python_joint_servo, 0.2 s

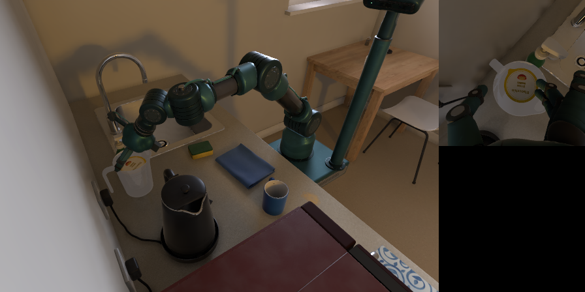R joints -8 40 59 44 50 104, 776 -68 1085, 38 -40 -83, -74 -67 -2, 90, tips 0 -56 144, 35 102 129, 12 53 147, -12 52 147, -35 102 129. Camera 853 626 1652, -40 -65 -64, -84 53 -1
arm.servo_j([-0.135, 0.701, 1.038, 0.772, 0.876, 1.819])
arm.gripper.move(0.090)
arm.move_thumb(0.000, -0.056, 0.144)
arm.move_index(0.035, 0.102, 0.129)
arm.move_middle(0.012, 0.053, 0.147)
arm.move_ring(-0.012, 0.052, 0.147)
arm.move_little(-0.035, 0.102, 0.129)

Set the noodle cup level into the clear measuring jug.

arm.servo_j([-0.140, 0.689, 1.002, 0.819, 0.910, 1.766])
arm.gripper.move(0.100)
arm.move_thumb(0.000, -0.062, 0.144)
arm.move_middle(0.012, 0.060, 0.147)
arm.move_ring(-0.012, 0.060, 0.147)
